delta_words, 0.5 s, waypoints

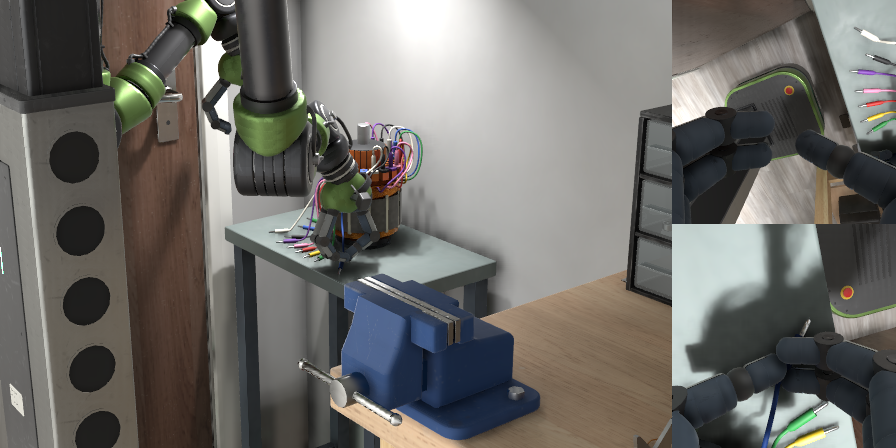R 8 659 1766, -4 99 -16, -89 -11 -45, 0, tips 0 -7 128, 12 4 129, -12 5 131. L -179 463 1876, -19 98 -4, 97 19 13, 13, tips 0 16 130, 12 -14 131, -12 -14 131. Base. Camera 672, 0 32 95, 100 1 0

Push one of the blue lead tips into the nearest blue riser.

R right 2 down 6 away 10 tipnear 1 open 11t500492501i500510501m500510499 L right 0 open 1t500500500i500500500m500500500 B500500500
